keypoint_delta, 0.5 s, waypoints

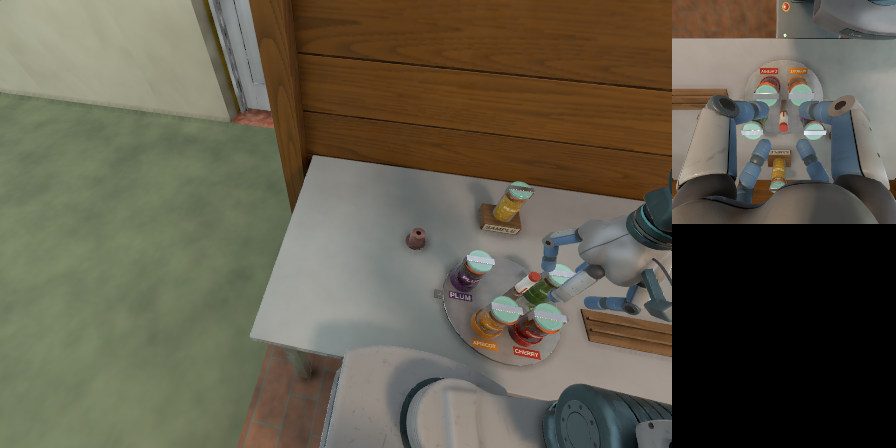R 405 485 216, 0 100 1, -55 -1 83, 60, tips 0 -40 157, 39 0 157, 0 39 157, -39 0 157. Base. Camera 756, 0 82 57, 100 0 0

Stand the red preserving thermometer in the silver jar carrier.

R499494489500500494496500502t500500500i501500500m500500500r499500500 B500500500
